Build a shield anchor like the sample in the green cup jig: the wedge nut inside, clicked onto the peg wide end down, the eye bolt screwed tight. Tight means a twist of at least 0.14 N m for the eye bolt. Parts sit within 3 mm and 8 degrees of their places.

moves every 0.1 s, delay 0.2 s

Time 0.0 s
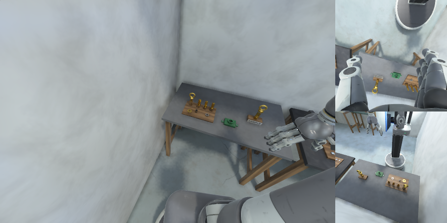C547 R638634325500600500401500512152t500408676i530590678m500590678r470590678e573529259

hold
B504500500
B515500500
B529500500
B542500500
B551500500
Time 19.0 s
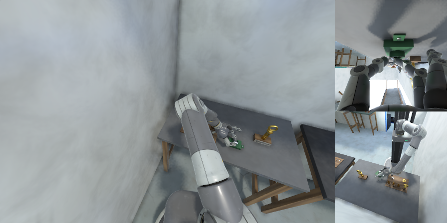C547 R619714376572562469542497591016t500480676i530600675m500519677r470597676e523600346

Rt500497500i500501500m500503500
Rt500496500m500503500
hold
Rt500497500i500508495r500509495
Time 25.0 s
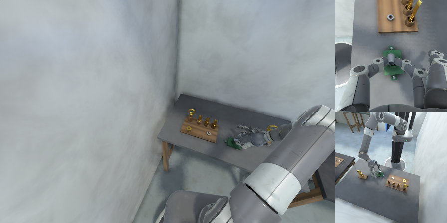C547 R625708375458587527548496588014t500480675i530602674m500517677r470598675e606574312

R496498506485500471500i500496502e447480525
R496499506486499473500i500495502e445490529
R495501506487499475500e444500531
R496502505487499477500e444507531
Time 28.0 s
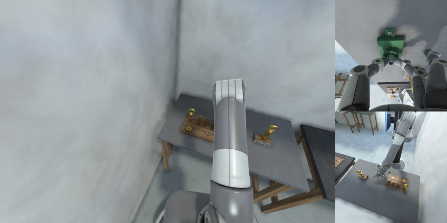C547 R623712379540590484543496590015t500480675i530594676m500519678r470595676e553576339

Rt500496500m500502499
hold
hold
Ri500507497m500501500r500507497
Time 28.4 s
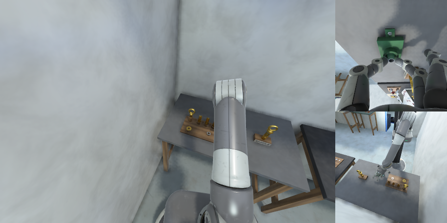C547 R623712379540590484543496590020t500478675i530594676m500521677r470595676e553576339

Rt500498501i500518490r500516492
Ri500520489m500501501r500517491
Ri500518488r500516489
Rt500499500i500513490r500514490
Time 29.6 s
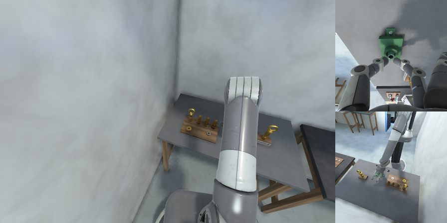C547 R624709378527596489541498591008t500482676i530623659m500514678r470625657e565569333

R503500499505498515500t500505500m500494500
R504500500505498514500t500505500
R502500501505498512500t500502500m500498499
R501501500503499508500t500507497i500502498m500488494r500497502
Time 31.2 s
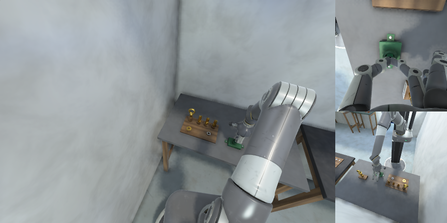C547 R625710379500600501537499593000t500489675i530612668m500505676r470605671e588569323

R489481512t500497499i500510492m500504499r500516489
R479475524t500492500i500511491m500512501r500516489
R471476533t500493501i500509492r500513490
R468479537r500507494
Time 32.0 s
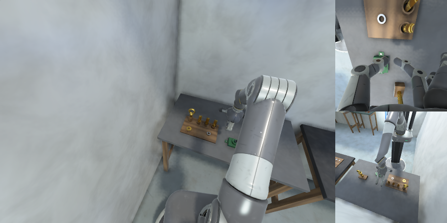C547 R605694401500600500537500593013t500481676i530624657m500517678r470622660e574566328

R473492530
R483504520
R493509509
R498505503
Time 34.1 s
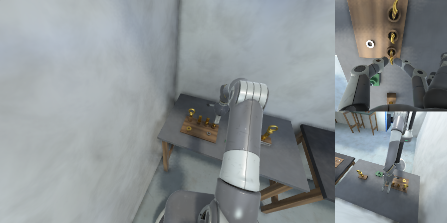C547 R593701414500600500536500593010t500483676i530625657m500516678r470622660e568576336

Rt500505500m500495500
Rt500501500m500499500
Rt500502499i500499502m500495498r500503497
Rt500505497i500495504m500491495r500499500
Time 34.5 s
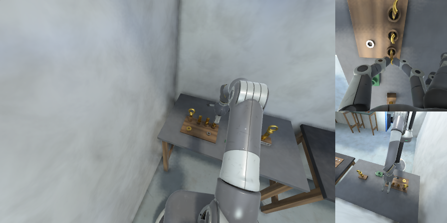C547 R593700414500600500536500593002t500487676i530625657m500512679r470621660e568576336

R500499500t500507496i500493506m500488494r500495504
R500490500i500492506m500489495r500493505
R501481499500502500500t500506498i500492506m500491497r500495504
R507476493500512500500t500504499i500492506m500495498
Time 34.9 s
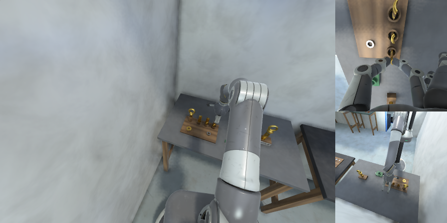C547 R593700414500600500536500593000t500487675i530619661m500510677r470614666e568575336

R514477486500524500500t500503499i500492505r500502498
R517486484500537500500t500504499i500492505m500494498
R517495484500547501500t500505498i500492505m500492497r500501499
R516500485499551501500t500506498i500493504m500491497r500502499
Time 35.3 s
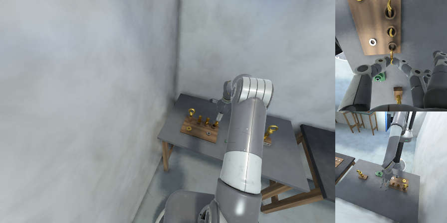C547 R597690411500600500559499580000t500487676i530609668m500511678r470609670e566568332

R516501485499551500500t500507497i500492504m500490496
R516500484500551499500i500492504m500489495r500502499
R516500484500550499500i500494503
R516500485500550500500i500496502
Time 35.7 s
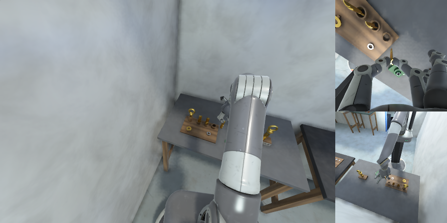C547 R604690404500600500599500515000t500488676i530600673m500510678r470609670e563567332

R516501485500551500500t500507497
R517500485500550500500
R516500484500550500500
R516500484500551499500
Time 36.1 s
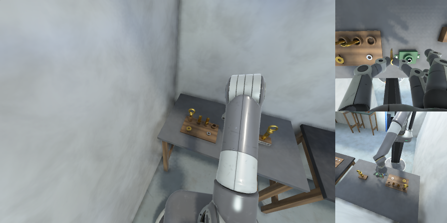C547 R612691397500600500580500440000t500488676i530595676m500510678r470607671e559568333

R516501484499551499500
R516500485500551500500
R517500484500549500500
R517501483500537500500e500504503
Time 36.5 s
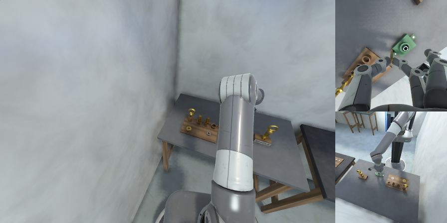C547 R619691390500600500513500401000t500488676i530595676m500510678r470607671e555570335

R516500485500523499500
R510500491499511500500
R503500496499503500500
R500500500
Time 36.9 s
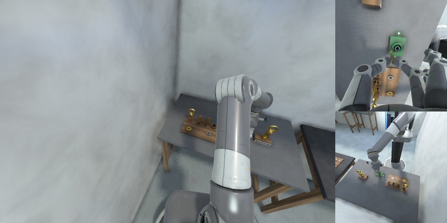C547 R626691383500600500464500407000t500488676i530595676m500510678r470607671e555572336

hold
R500500499500500500500
R499502496500503499500
R498503494501505499500
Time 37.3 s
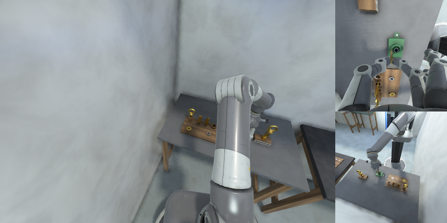C547 R626691383500600500463500407000t500488676i530595676m500510678r470607671e555572336

R498504494
R499505495500501500500
R499505497
R499505499
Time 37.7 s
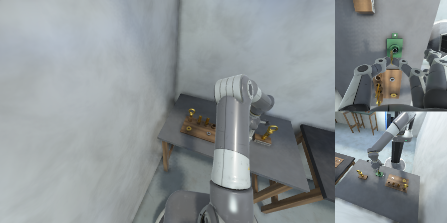C547 R626693381501600501459501409000t500488676i530595676m500510678r470607671e554571336

R499506499
R500509500
R500510500
R500508500
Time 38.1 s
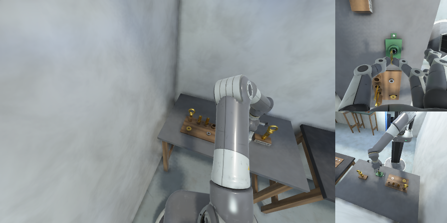C547 R626696380501600500459501409000t500488676i530595676m500510678r470607671e554573337

R500504500
hold
hold
Rt500505498m500492497r500501499
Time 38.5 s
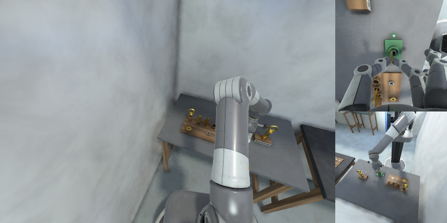C547 R626699380501600500459501409000t500488676i530595676m500510678r470607671e555574338

Rt500502499m500497499r500501500
Rt500499500m500501500r500501500
Rt500498500m500502500
hold
hold
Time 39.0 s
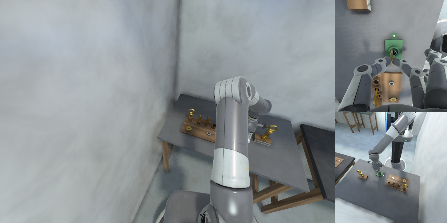C547 R626699380501600500459501409002t500487676i530595676m500512678r470607671e555574338

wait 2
R500497500
R500493500
R500488500
R499485501t500499500i500512494r500508494
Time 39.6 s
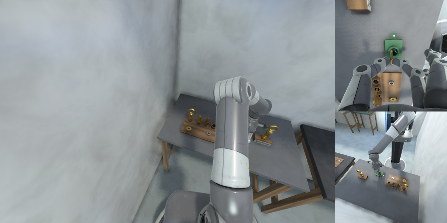C547 R626698380501600500459501409004t500486676i530595676m500513678r470606672e555573337

R493486505500497500500i500517491r500507495
R487490511500492500500i500517490m500501500r500513490
R480495517500476500500i500516489
R477498520500460500500i500513490
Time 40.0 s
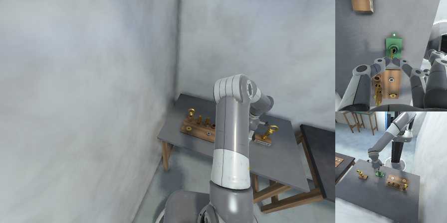C547 R624692381501600501460501408004t500485676i530605671m500513678r470608670e553571336

R478500520500453500500
R479500519500451500500i500505496
R479501518500451500500r500505496
R478501518500451501500
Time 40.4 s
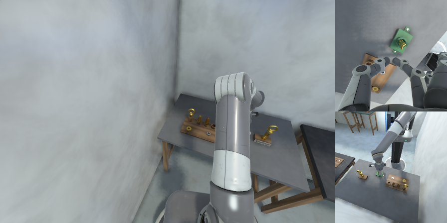C547 R614691390501600501522501402006t500485676i530623659m500513678r470615665e553567333

R479501518500451501500r500505496
R479500519500451500500r500505496
R479500518500451500500r500505496
R479500518500451500500r500505495
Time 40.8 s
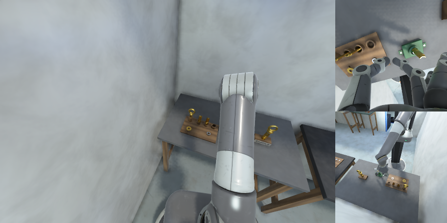C547 R604692398500600501584501445006t500485676i530625657m500514678r470619662e556566333

R480501518500451500500
R479501518500451500500
R479501518500451500500r500501499
R478501518500451500500
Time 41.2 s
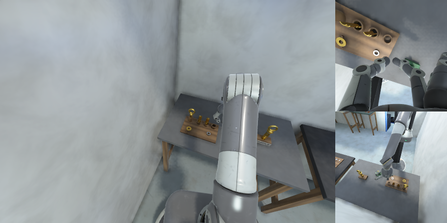C547 R596692406500600500600500510006t500485676i530625657m500514678r470623658e558567333

R478501519500452500500
R478501520500455500500
R479501518500468501500
R482501515500483501500
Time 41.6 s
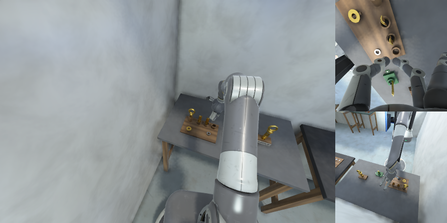C547 R585692415500600500559500581006t500485676i530625657m500514678r470625657e561571335

R490500508500493500500
R497500502
hold
hold
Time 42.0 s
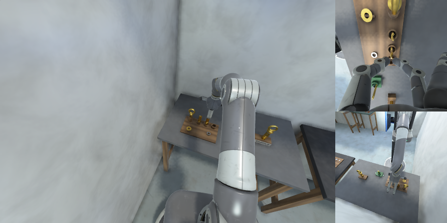C547 R579692420500600499537501593006t500485676i530625657m500514678r470625657e560574337

R501505500t500496500m500504500
R500511500501499500500
R500514500m500503500
R500514500
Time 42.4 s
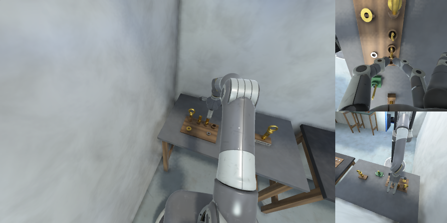C547 R579694420500600500537500593009t500483676i530625657m500515678r470625657e560575337

R500512500500500500500
R500509500
R500505500
hold
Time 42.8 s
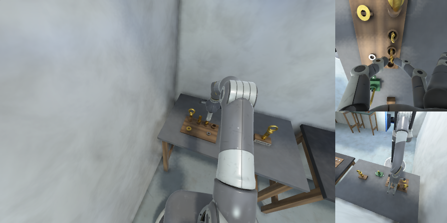C547 R579700420500600500536500593013t500481676i530625657m500517678r470625657e561578339

hold
Rt500504500m500496500
Rt500505500m500495500
Rm500495500
Rt500505500m500495500
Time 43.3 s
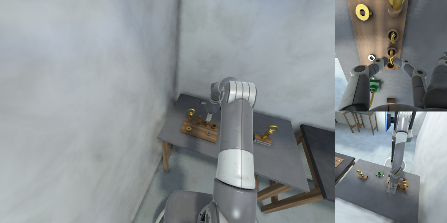C547 R579701420500600500536500593010t500482676i530625657m500515678r470625657e561578339

Rt500505500m500495500
Rt500501500m500499500
Rt500502499i500499501m500495498r500499502
Rt500505497i500496503m500490495r500494505
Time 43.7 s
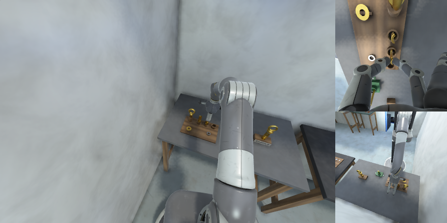C547 R579701420500600500536500593002t500487676i530625657m500512679r470625657e561578339

R500498500t500507496i500491507m500488494r500493506
R500490500r500489509
R501481498t500507497i500492506m500489495r500493505
R509476488500504500500i500492506r500495503
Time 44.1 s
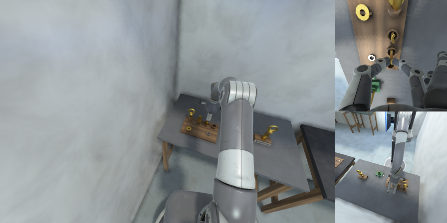C547 R579699420500600500536500593000t500487675i530617663m500510677r470614666e561577338

R518477476500511500500i500492505
R526486466500520500500i500492505r500501499
R531496460499527501500i500492505
R532500459499530501500i500492505
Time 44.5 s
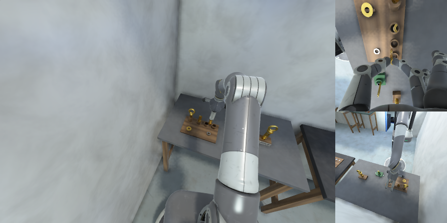C547 R586690411500600501552499586000t500487675i530608670m500510677r470604673e562566332

R532500459499531500500i500492504m500489496
R532500458499531500500
R533500458500530500500
R534501461500529500500i500497501r500505497
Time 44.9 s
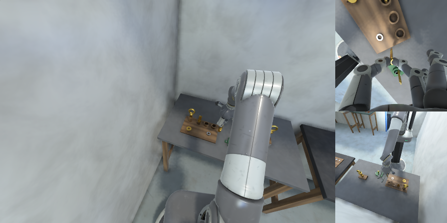C547 R601691392500600500585500552000t500487675i530598675m500510678r470603673e565559325

R535501464499527500500
R531501477499518500500
R525500490500508500500
R513500498500502500500
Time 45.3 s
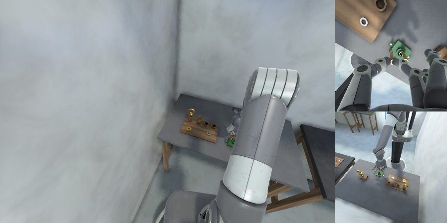C547 R616691378500600500599500517000t500487675i530595676m500510678r470607671e569556321

R504500499
R500500500499500499500
hold
hold
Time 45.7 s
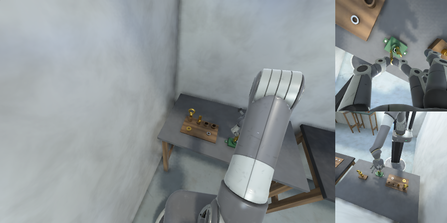C547 R619691377499600500599500514000t500487675i530595676m500510678r470608670e571557321

R503501501501500499500
R506504502
R506505501
R505505501
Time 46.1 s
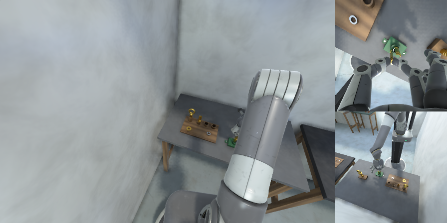C547 R621692378501600500599499514000t500487675i530595676m500510678r470608670e571557322

R502504501
R501504500500500499500
R500505500
R498506500501500497500
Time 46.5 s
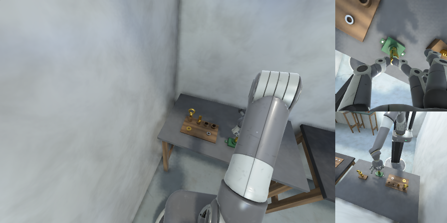C547 R622694378501600500599499514000t500487675i530595676m500510678r470608670e572559323

R497506499502500492500
R496505499502501487500
R495505499502501484500
R496505500502500484500
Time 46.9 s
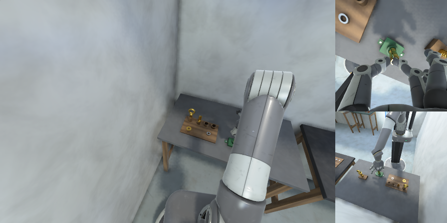C547 R621697378512599502598488514000t500487675i530595676m500510678r470608670e566558324

R498503500501500490500
hold
hold
hold
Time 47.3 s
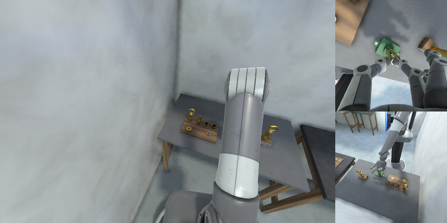C547 R621698378526596504595473513000t500487675i530595676m500510678r470608670e556559327

Rm500487494
Rt500504499m500493497
R500500500t500501500m500499500
R499500500t500499500m500501500
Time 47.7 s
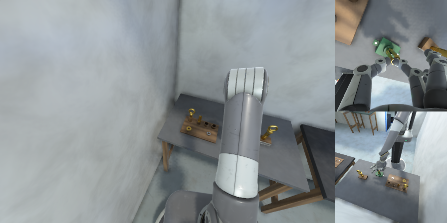C547 R621698378527596504595473513000t500487675i530595676m500510678r470608670e555559327

Rt500498500m500502500
Rm500501499
hold
hold
R501498500
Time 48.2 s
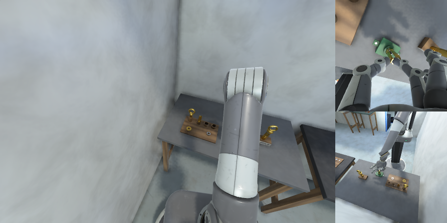C547 R620698378527596504595473513005t500485675i530595676m500513678r470608670e555559327

R501497500
R502495500t500501500i500507497m500501500r500504497
R502493500t500500501i500518490r500508494
R501488500t500499500i500520489r500510492
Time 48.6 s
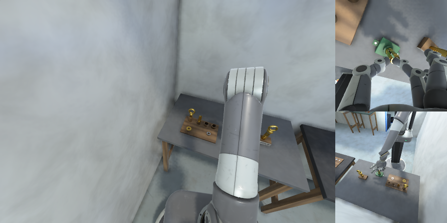C547 R621697378527596504595473513005t500485675i530596675m500513678r470609670e555558327

R499484501t500499500i500518488r500508494
R494485505500499500500i500512491r500507495
R487490511500497501500i500505496r500512490
R477495521499491502500i500505496r500509492
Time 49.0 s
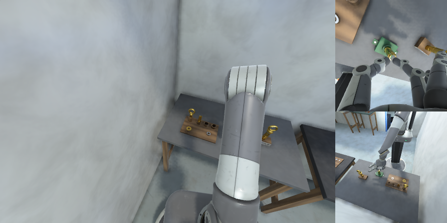C547 R620691379527596505595473513006t500485676i530618663m500514678r470615665e553555324

R469499528499485504500i500504496r500506494
R464501531498480505500
R464502531498478505500i500503497
R464502532498477506500i500505496
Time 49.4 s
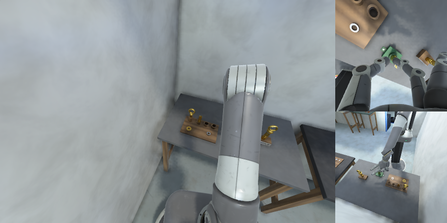C547 R607690390520598508591478534006t500484676i530621660m500514678r470623658e553555324

R464502532497476506500
R465502532496476506500i500503497
R464502532496477505500
R464502532496477505500
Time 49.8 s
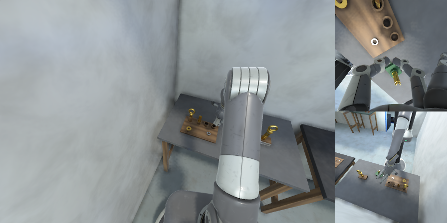C547 R590691404509599508574488566006t500484676i530625657m500514678r470624657e555560328

R463502532496477504500
R465502532495478503500
R465502531496481503500
R472502524498488502500
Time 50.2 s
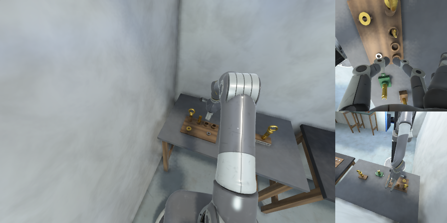C547 R574692418502600502547497588006t500484676i530625657m500514678r470624657e555569335

R482501516499495501500
R491500508
hold
hold
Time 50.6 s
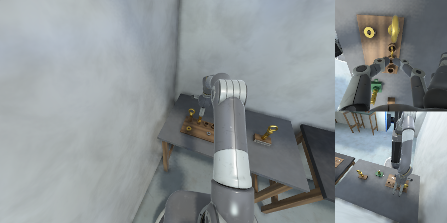C547 R565692426500600499537501593006t500484676i530625657m500514678r470624657e552577339

hold
R501506500t500496500m500503500
R501512500500499500500
R500515500t500497500
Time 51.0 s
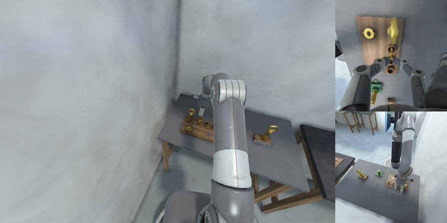C547 R565693426500600500537500593007t500484676i530625657m500514678r470624657e553577340

R500514501
R500512500
R500509499
R500504500
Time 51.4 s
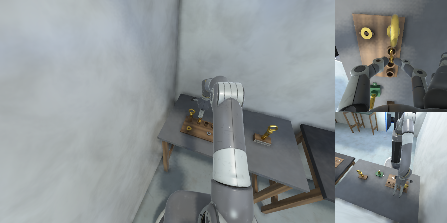C547 R565700426500600499536501593013t500481676i530625657m500517678r470624657e553581341

hold
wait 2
Rt500505500m500494500
hold
Rt500505500m500494500
